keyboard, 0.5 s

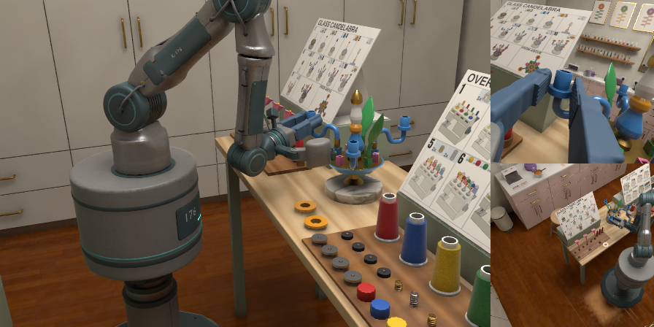R 173 390 1316, 76 -17 63, 64 1 -77, 32. Base. Camera 1330, -2 36 93, 100 5 0

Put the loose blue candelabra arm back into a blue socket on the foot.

> f5 x9
